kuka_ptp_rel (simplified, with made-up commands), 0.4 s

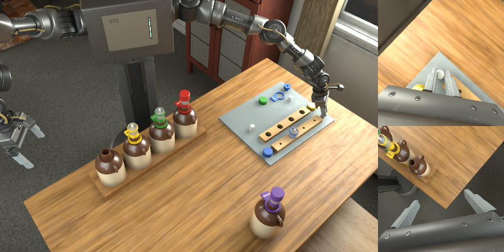R joints 127 39 -133 73 -69 42 -131, 601 -394 389, 6 25 -97, 97 -26 0, 110. L joints 69 65 -121 35 -29 16 -46, 447 852 52, 25 32 -91, 78 -62 0, 20. Torso joints 760. Base. Camera 1334 -84 1234, -63 17 -76, 26 96 0

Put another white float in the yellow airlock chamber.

R: PTP_REL {A1 0.02, A2 0.09, A3 0.00, A4 0.07, A5 0.01, A6 -0.03, A7 -0.01}
L: PTP_REL {A1 5.26, A2 2.66, A3 -0.35, A4 5.37, A5 -3.47, A6 -3.33, A7 -2.06}
L: GRIP(13.5)
